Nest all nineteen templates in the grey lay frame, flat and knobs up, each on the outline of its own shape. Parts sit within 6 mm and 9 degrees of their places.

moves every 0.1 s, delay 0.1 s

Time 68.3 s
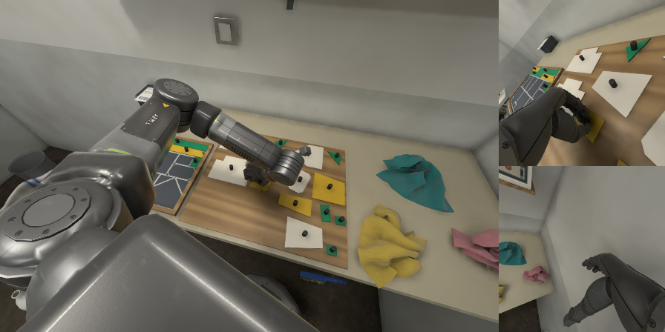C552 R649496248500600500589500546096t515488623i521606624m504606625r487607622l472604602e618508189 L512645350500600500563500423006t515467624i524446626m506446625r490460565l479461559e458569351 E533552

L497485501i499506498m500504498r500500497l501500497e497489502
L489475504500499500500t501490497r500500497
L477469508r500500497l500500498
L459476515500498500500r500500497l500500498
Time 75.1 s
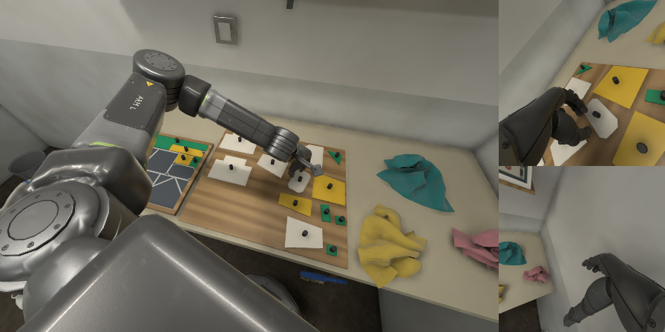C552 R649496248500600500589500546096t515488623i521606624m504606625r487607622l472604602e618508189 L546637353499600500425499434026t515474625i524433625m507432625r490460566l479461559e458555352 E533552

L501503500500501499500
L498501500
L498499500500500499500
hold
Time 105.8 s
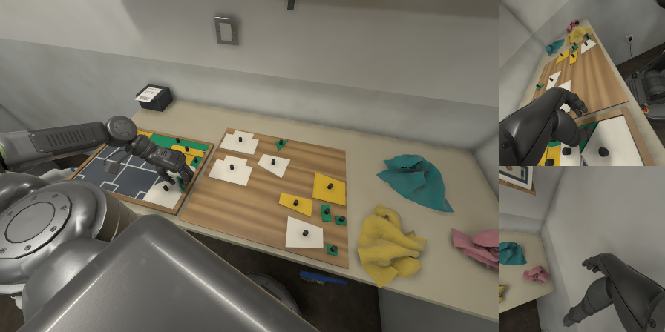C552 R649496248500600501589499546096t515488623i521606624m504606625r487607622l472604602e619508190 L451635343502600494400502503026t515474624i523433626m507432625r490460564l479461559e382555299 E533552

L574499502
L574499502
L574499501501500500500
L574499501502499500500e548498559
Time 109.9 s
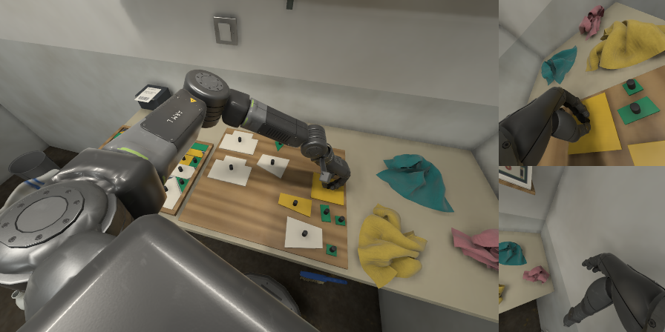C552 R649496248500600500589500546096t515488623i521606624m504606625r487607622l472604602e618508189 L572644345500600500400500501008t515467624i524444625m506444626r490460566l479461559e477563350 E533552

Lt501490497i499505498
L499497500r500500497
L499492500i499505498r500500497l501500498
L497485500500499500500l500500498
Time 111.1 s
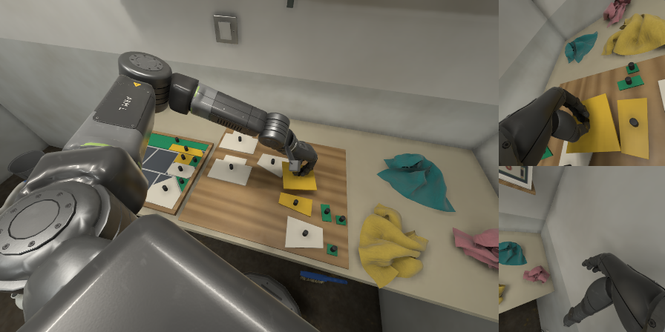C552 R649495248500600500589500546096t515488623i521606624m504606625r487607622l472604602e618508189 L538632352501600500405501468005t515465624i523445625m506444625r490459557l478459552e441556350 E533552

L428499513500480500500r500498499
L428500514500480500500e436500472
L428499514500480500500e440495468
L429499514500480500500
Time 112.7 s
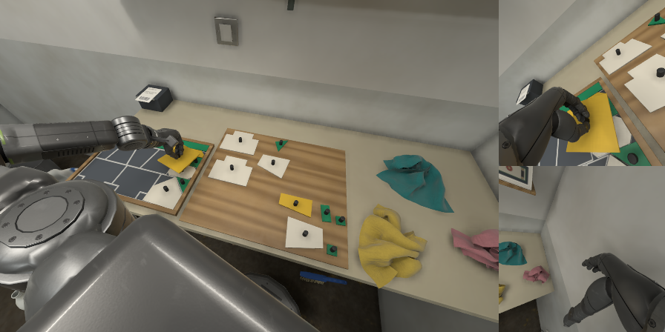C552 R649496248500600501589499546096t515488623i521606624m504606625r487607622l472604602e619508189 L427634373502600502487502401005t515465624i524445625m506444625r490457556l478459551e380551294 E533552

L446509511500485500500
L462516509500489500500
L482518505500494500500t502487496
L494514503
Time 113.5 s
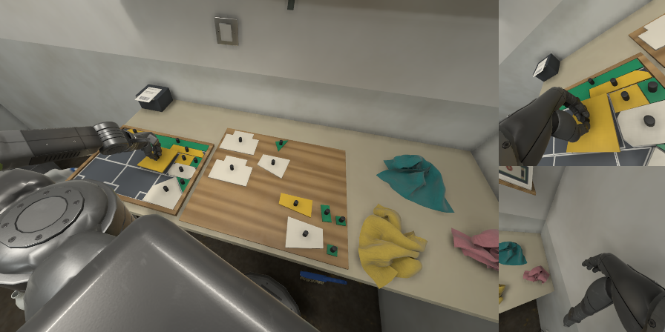C552 R649496248500600500589499546096t515488623i521606624m504606625r487607622l472604602e619509189 L413641376502600502500502400005t515465624i524445625m506445625r490457556l478459551e380552292 E533552

hold
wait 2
L503500501
hold
hold
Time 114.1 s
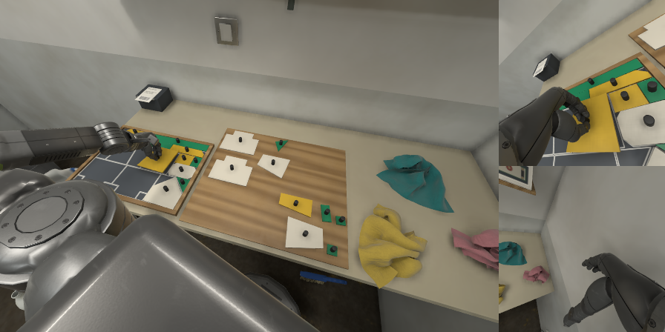C552 R649496248500600501589499546096t515488623i521606624m504606625r487607622l472604602e619509189 L414641376502600502500502400005t515465624i524445625m506445625r490457556l478459551e380552293 E533552

hold
L502501502500497501500
L502503502500494502500
L503505502
L502506501
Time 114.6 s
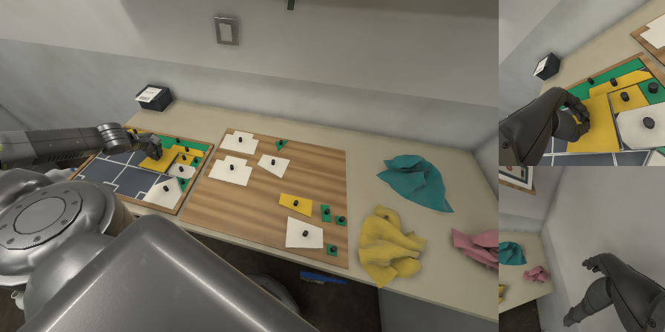C552 R649496248500600501589499546096t515488623i521606624m504606625r487607622l472604602e619509189 L414642377501600502505502400005t515465624i524445625m506445625r490457556l478459551e380553294 E533552

L502506501
L501504502
L502502502
L503500502
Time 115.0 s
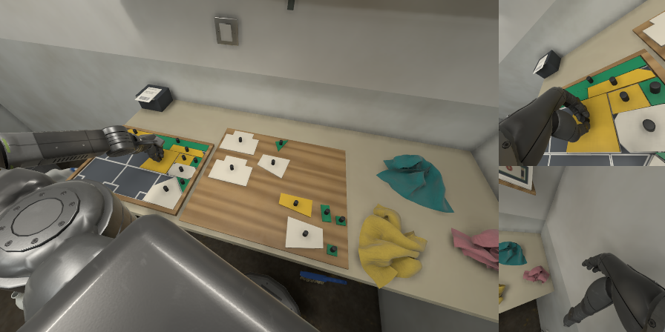C552 R649496248500600500589499546096t515488623i521606624m504606625r487607622l472604602e619509189 L414644377501600502506502400005t515465624i524445625m506445625r490457556l478459551e381554295 E533552

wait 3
L501500500t502490497i498505498m500504498
Lt501497499i499502499m500502499
L501501501t500501500i500499500m500499500
Lt500501500m500499500
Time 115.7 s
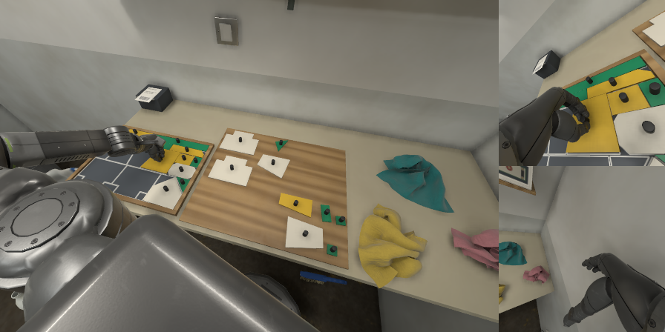C552 R649496248500600501589499546096t515488623i521606624m504606625r487607622l472604602e619509189 L415644377501600502505502400006t515466624i524444625m507444625r490457556l478459551e381554296 E533552

Lt500502500i500498500m500498500
L501499500t500502500i500497500m500497500
L502493500t500506500i500492500m500492500r500501501l500501501
L505486500t500507500i500490500m500490500r500500503l501502503
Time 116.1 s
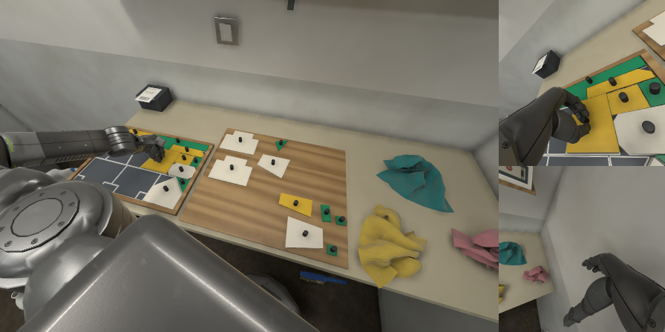C552 R649496248500600500589499546096t515488623i521606624m504606625r487607622l472604602e619509189 L415644377501600502505502400012t515468624i524442625m507441625r490457556l478459551e381554295 E533552

L517478500500504501500t500504500m500493500r500501504l501502505
L533473499499509501500r500502507l500500504
L552479498499515500500l500500503
L563489498499519500500r500501504e507502522
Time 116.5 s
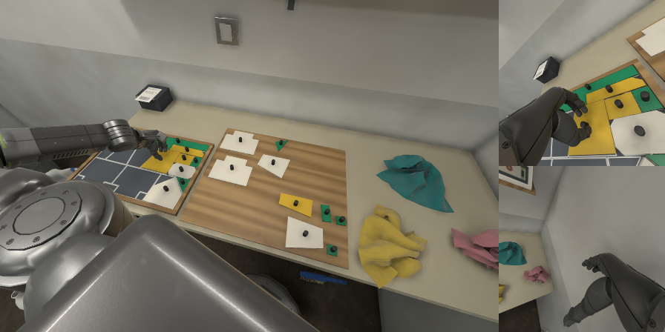C552 R649496248500600501589499546096t515488623i521606624m504606625r487607622l472604602e619509189 L425636377500600502496502400025t515474624i524433625m507433625r490460563l478460556e381552296 E533552

L570497498500521500500r500500502l500500502e512506531
L572498498500521500500r500500502
L572500497499520500500l500500502
L572500497499520500500
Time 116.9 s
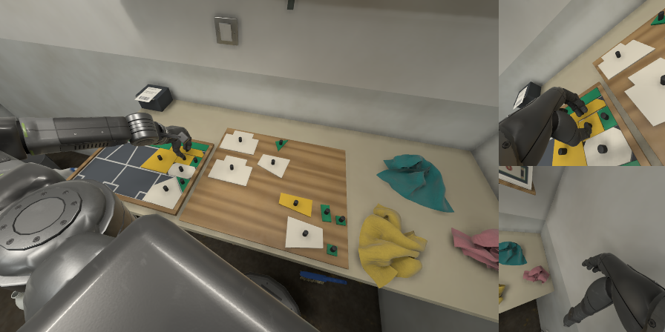C552 R649496248500600500589500546096t515488623i521606624m504606625r487607622l472604602e619508189 L448635376500600501472501404025t515474624i524433625m507433625r490460565l478460558e386554309 E533552

L571500497500520500500
L571499497500521500500
L571499497500521500500e537504544
L571499497500521500500e541502543
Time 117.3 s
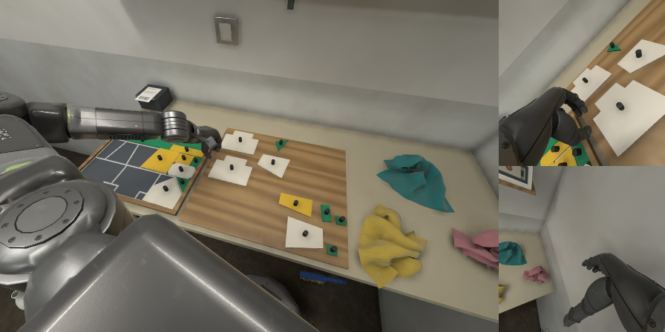C552 R649496248500600500589499546096t515488623i521606624m504606625r487607622l472604602e619508189 L475635374500600501448501415025t515473624i524433625m507433625r490460566l478460559e398555326 E533552

L570499497500520500500e545500541
L570499497500520500500
L570499497499520500500
L569500497500520500500
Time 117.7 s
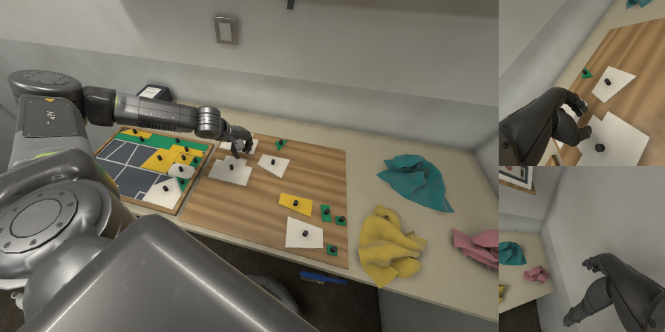C552 R649496248500600500589500546096t515488623i521606624m504606625r487607622l472604602e618508189 L502635373500600500427500432025t515473624i524433625m507433625r490460566l478460559e416556340 E533552

L559504497500517499500
L547508497500514499500e543500518
L528509498500508499500e527502510
L513506500e515502505
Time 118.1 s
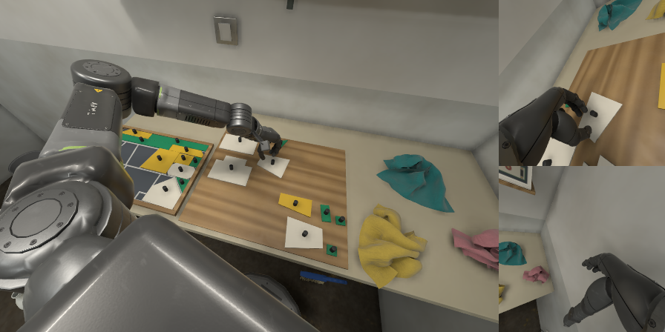C552 R649496248500600500589500546096t515488623i521606624m504606625r487607622l472604602e618508189 L523637372500600500414500449025t515473624i524433625m507433625r490460566l478460559e432556348 E533552

L501504500500501500500
hold
hold
hold
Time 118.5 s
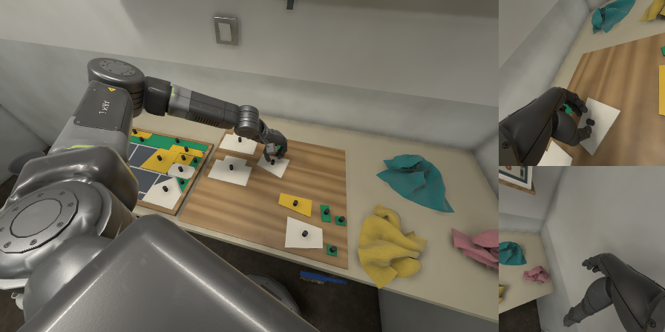C552 R649496248500600500589500546096t515488623i521606624m504606625r487607622l472604602e618508189 L525639372500600500413500451025t515473624i524433625m507433625r490460566l478460559e434557348 E533552

hold
L499499500
hold
L497499499
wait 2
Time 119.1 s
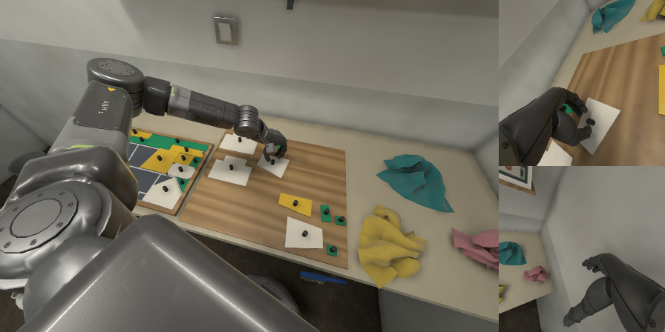C552 R649496248500600500589500546096t515488623i521606624m504606625r487607622l472604602e618508189 L524639372500600500413500451025t515473624i524433625m507433625r490460566l478460559e433557348 E533552

hold
L500507499t500498500i500501500m500502500
L500514499t500495500i500504500m500505500
L500517499
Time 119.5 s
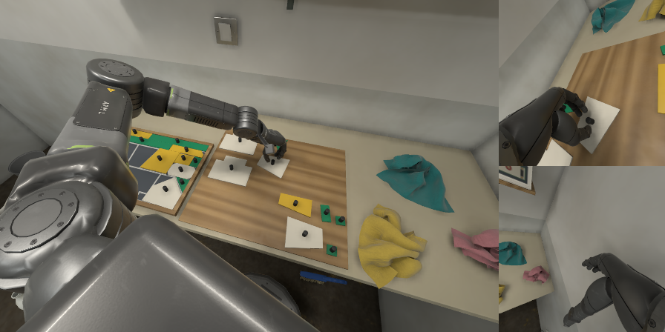C552 R649496248500600500589500546096t515488623i521606624m504606625r487607622l472604602e618508189 L524641372500600500413500451022t515472624i524434625m507435625r490460566l478460559e433558348 E533552

L499513500t500496500i500504500m500505500
L499507500t500496500i500504500m500505500
Lt500496500i500504500m500505500
Lt500496500i500504500m500505500
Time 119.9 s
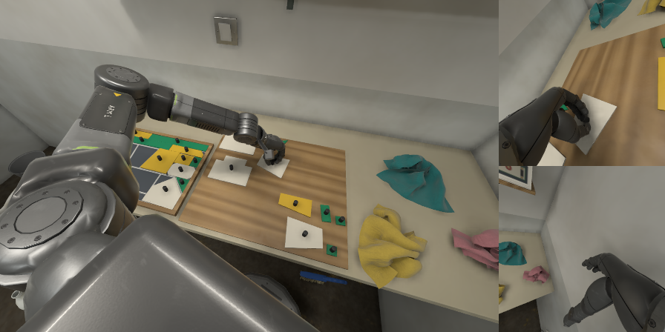C552 R649496248500600500589500546096t515488623i521606624m504606625r487607622l472604602e618508189 L524645372500600500413500451011t515466624i524439625m507441625r490460566l478460559e434560348 E533552

Lt500496500i500504500m500505500
Lt500501500i500505500m499500500
Li500505500
Lt500495499i499501500m500503499
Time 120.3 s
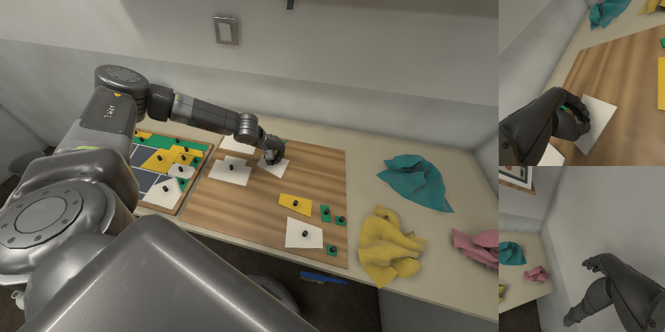C552 R649496248500600500589500546096t515488623i521606624m504606625r487607622l472604602e618508189 L524645372500600500413500451009t515467625i524443626m506443626r490460566l478460559e434560348 E533552

L499499500t501488497i499501499m500506498r500500498l501500499
Lt501490498m500505499r500500497l501500497
L500497500t501491497i499503498m500505498
L500492500t500491497i499505498r500500497
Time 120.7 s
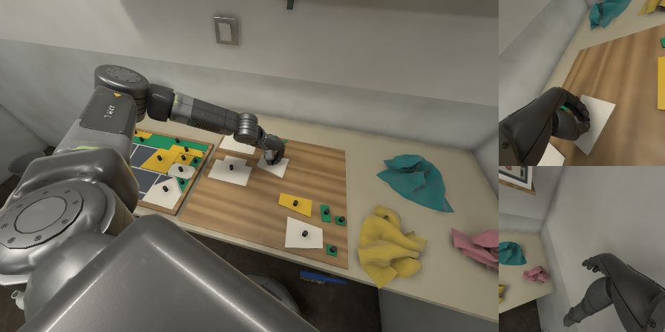C552 R649496248500600500589500546096t515488623i521606624m504606625r487607622l472604602e618508189 L524644372500600500413500451006t516464625i524442625m506444626r490460563l479460557e434560348 E533552

L498485500500499499500t500490497m500506497r500500497l501500498
L488475501500496499500l501499498
L476470502500491500500m499506497r500500497l500499498
L457475503501484501500t500489496l500500498
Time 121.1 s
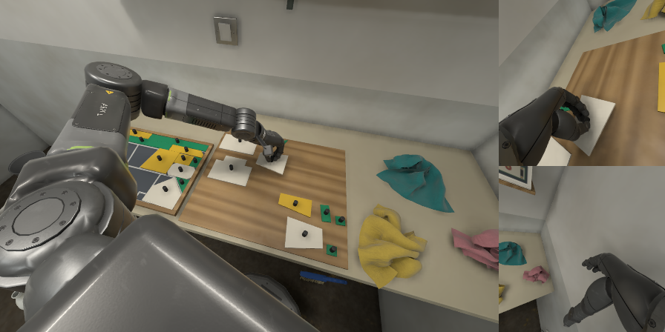C552 R649496248500600500589500546096t515488623i521606624m504606625r487607622l472604602e618508189 L520637372500600500415500447006t516464624i524442625m507444625r490460560l479460554e428557346 E533552

L442487504501478500500t500488496i499505498r500499497l500500498e452495477
L430496505501474500500i499506498m500507497l500499498
L428499505500473500500t500487496i499507498l500499498
L428499505500473500500r499499498
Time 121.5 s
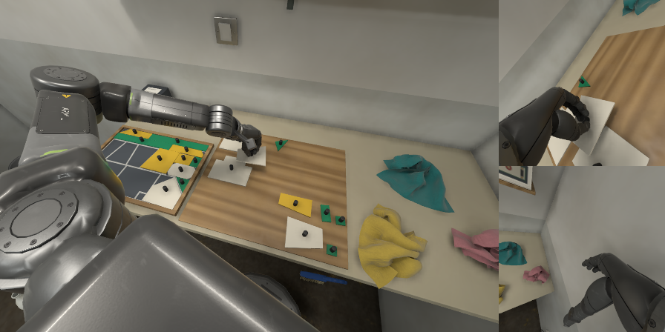C552 R649496248500600500589500546096t515488623i521606624m504606625r487607622l472604602e619508189 L497633374500600501436501423005t516464624i524442625m506444625r490459558l479459552e410556336 E533552

L429500505500473500500l500499499
L429499506501472501500t500486495m499508496r499499499
L429500506501472501500
L429499506501473500500
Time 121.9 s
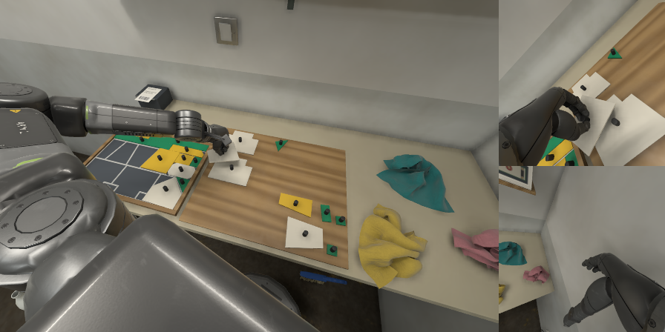C552 R649496248500600500589500546096t515488623i521606624m504606625r487607622l472604602e619508189 L470633376499600502468502405005t516463624i524443625m506444625r490458556l478458551e395555322 E533552

L429500506500473500500
L429499506501473500500
L429500506501473500500e480497467
L429500506501473500500e483499468
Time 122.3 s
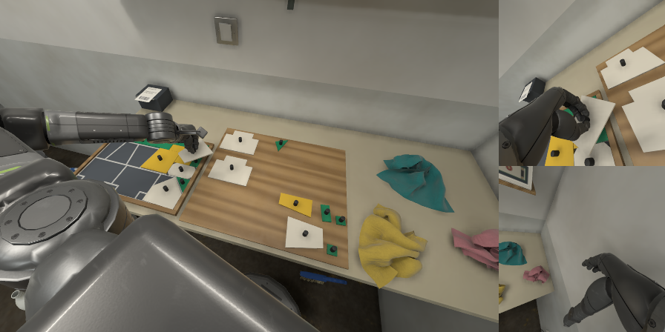C552 R649496248500600500589500546096t515488623i521606624m504606625r487607622l472604602e619508189 L443633378499600503503503400005t516463624i524442625m506445625r490458556l478458551e386553309 E533552

L430500506500473500500e486500472
L430499506501473500500e490499477
L429499506501473500500e492499479
L430500506501473500500e494500484
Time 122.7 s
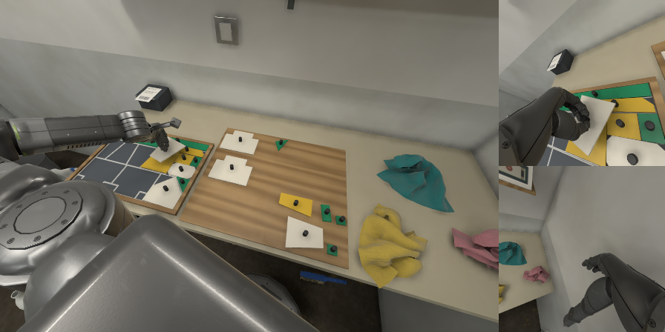C552 R649496248500600501589499546096t515488623i521606624m504606625r487607622l472604602e619508189 L416634380499600504537504407005t516463624i524442625m506445625r490458556l478458551e382553299 E533552

L433502505501474500500
L447509505501479500500
L462517504501485500500
L482518503500492500500
